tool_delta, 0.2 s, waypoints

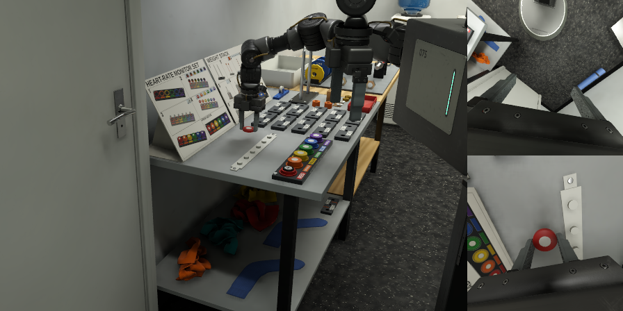R 67 603 1713, -1 100 0, 92 0 -40, 45. L 224 272 911, 0 100 0, 11 0 -99, 110. Base. Camera 656, 1 39 92, 100 -2 0

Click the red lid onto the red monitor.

R465533481499500500490 L500501500500500500500 B500500500
